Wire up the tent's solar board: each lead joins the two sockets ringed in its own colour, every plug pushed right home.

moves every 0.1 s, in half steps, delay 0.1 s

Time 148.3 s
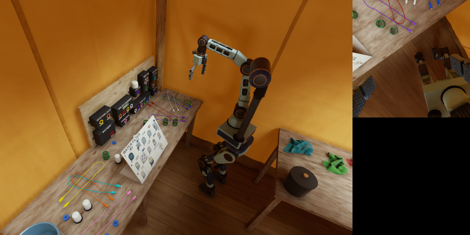C542 R557688576500600500570500572138e635643547

hold
R500494500
R500482500e500482500
R500466500e500464500
R500452500e500456500
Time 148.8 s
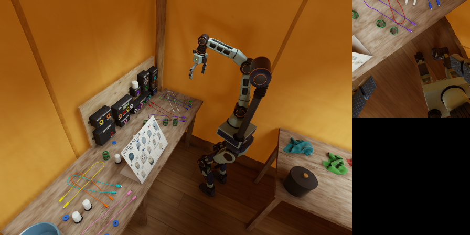C542 R557685576500600500570500572138e635642547

R500448500e497458501
R500454500e497458501
R500458500e500458500
R500460500e500458500
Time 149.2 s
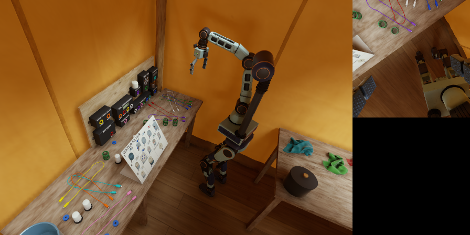C542 R557674576500600500570500572138e635633547

R500470500e503458499
R500486500e505472498
hold
hold
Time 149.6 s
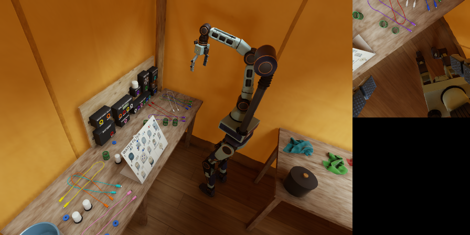C542 R557669576500600500570500572138e635625547

hold
hold
hold
B507502508
B519506523
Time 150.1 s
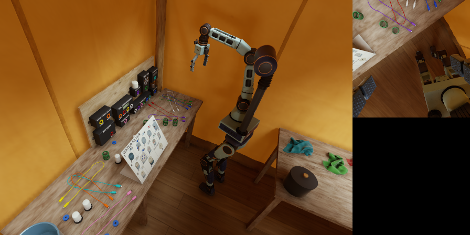C542 R557669576500600500570501572138e635625547

B532511540
B543516554
B551519564
B553520566
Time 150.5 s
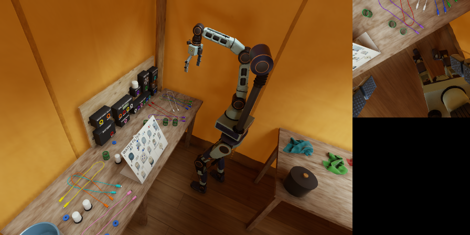C542 R541669571499600500562501579138e622625550

B551519564
B545517557
B535513544
B521508527
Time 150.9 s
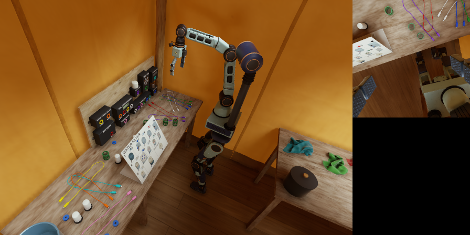C542 R514669557500600500546500589138e598625552

B507503511
hold
hold
hold
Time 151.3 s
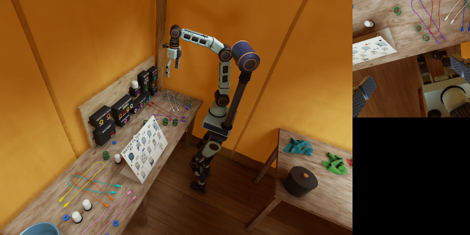C542 R508669552500600500541500591138e592625551

hold
hold
hold
hold
R497504503500498500500
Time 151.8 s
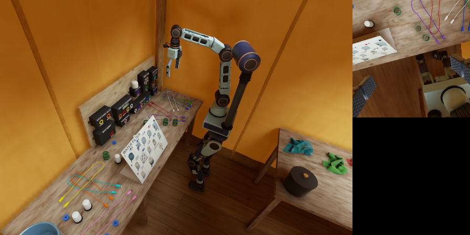C542 R509669552500600500541501591138e593625551

R495510509501494498500
R490516516499488496500
R486522521499484496500
R485528526499480496500
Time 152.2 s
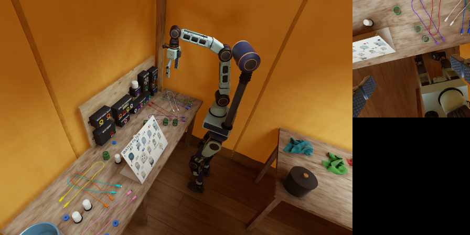C542 R508671554501600500537500593138e591625551

R484534533498476495500
R482542540496472494500
R482548547496470492500
R482554551496466492500e466512524
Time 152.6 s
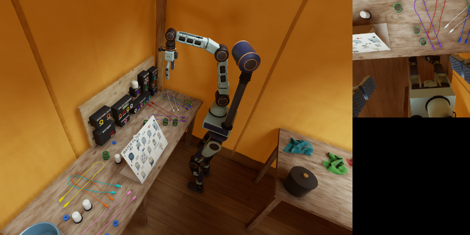C542 R504678561505600498520501598138e585626553

R485558556494462494500
R487564563490460492500
R490568566487456494500
R492574571487454495500
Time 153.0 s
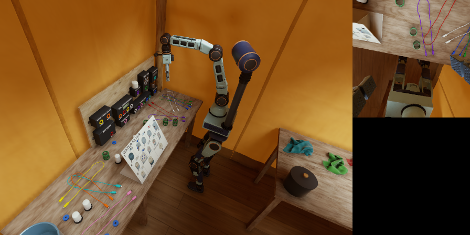C542 R500691573512599495492506599138e577630559

R500576574484454497500e468522548
R506580576482452496500e470524555
R511584578479450499500
R516586575478450501500
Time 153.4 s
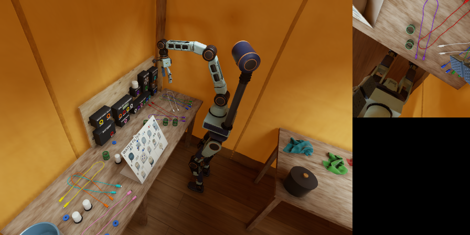C542 R500708589519598489458518589138e569635569

R523586574478450503500
R528584571475452506500
R533586571473454510500
R537584566473454512500
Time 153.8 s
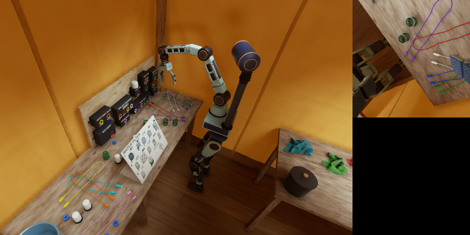C542 R504726605523595479429531563138e565642582

R539580558475456512500
R541578552476458515500
R545574547475460519500
R545568541476464519500
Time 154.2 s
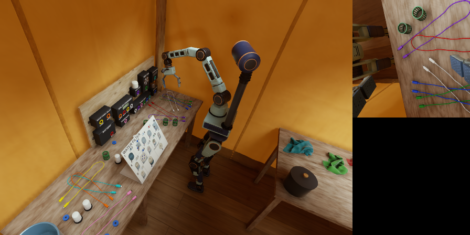C542 R512745619524591467410533528138e565650597

R543566536478466520500
R539560528480468521500
R538554526483472519500e518530540
R535548521483476518500e516528533
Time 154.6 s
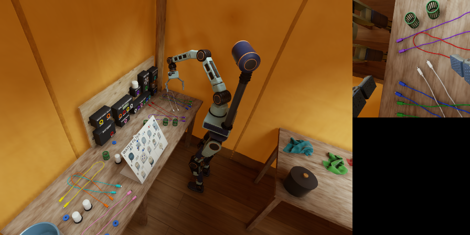C542 R521759627520588457402522498138e569657609

R530542517485480518500e517524531
R527536514488482517500
R524530510491484514500
R518522508494488511500
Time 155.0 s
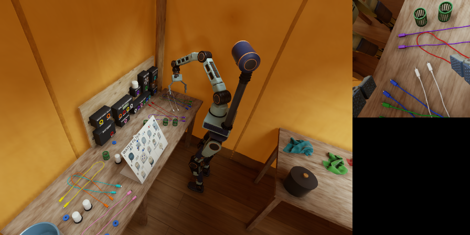C542 R528768631516585450402507480138e573663616

R511516504495492507500
R508510503
R502504501499500502500
hold
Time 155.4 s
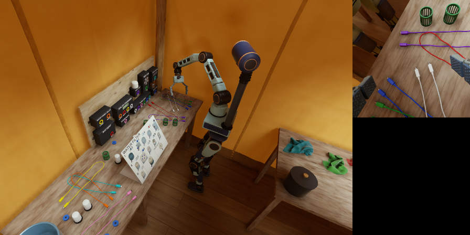C542 R531772632515584448404501474138e575666619

R500500500
hold
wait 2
R500526500500500500460
R500554500500498500460
